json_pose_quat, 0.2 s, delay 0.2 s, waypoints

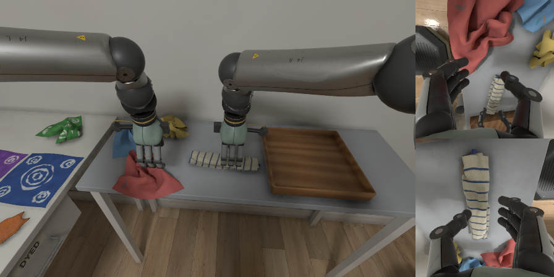R 615 -27 74, 9 -1 -100, -100 1 -9, 50, tips 0 -34 145, 23 33 147, 0 33 147, -23 33 147. L 558 197 117, 18 0 -98, 98 -1 18, 59, tips 0 39 145, 23 -37 147, 0 -37 146, -23 -38 147. Base. Camera 140 8 550, 75 7 -66, 9 -100 0
{"right": {"position": [0.615, -0.027, 0.074], "rotation": [0.029, -0.704, 0.709, -0.034], "gripper": 0.050, "thumb": [0.000, -0.034, 0.145], "index": [0.023, 0.033, 0.147], "middle": [0.000, 0.033, 0.147], "ring": [-0.023, 0.033, 0.147]}, "left": {"position": [0.558, 0.197, 0.117], "rotation": [0.061, 0.706, 0.703, 0.064], "gripper": 0.059, "thumb": [0.000, 0.039, 0.145], "index": [0.023, -0.037, 0.147], "middle": [0.000, -0.037, 0.146], "ring": [-0.023, -0.038, 0.147]}, "base": [0.000, 0.000, 0.000]}

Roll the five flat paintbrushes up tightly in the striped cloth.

{"right": {"position": [0.612, -0.032, 0.090], "rotation": [0.045, -0.703, 0.708, -0.047], "gripper": 0.049}, "left": {"rotation": [0.058, 0.706, 0.703, 0.061], "gripper": 0.060, "thumb": [0.000, 0.040, 0.145], "index": [0.023, -0.038, 0.147], "middle": [0.000, -0.038, 0.147]}}
